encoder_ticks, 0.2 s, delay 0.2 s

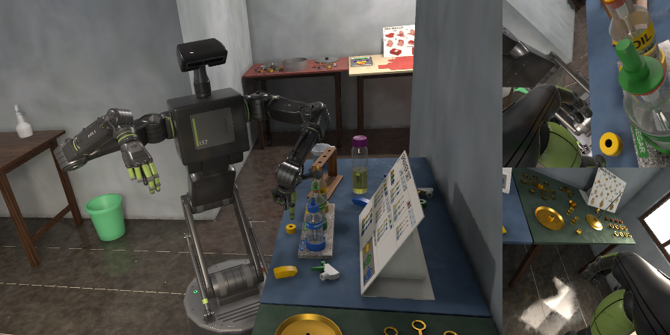R joints 83 72 -53 120 79 -82 34, 451 -289 1117, 10 2 -99, 97 22 10, 72, tips 15 3 125, 24 90 125, 6 90 125, -10 40 66, -22 40 60. L joints 93 23 -111 75 121 -101 -143, 436 156 884, 0 0 -100, 98 -20 0, 51, tips 15 -14 124, 23 -80 125, 6 -80 125, -10 -40 66, -22 -39 59. Torso joints 405. Base. Camera 1625 -309 1642, -88 25 -41, 33 94 -11
2994,2869,1451,3416,2949,1112,2431,72,15,3,125,24,90,125,6,90,125,-10,40,66,-22,40,60,3105,2305,781,2898,3423,901,421,51,15,-14,124,23,-80,125,6,-80,125,-10,-40,66,-22,-39,59,405,0,0,2048

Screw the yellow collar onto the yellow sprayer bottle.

2994,2868,1450,3415,2949,1111,2431,72,15,3,125,24,90,125,6,91,125,-10,40,66,-22,40,60,3075,2297,779,2880,3402,918,411,52,15,-13,124,24,-80,125,6,-80,125,-10,-40,66,-21,-39,59,405,0,0,2048
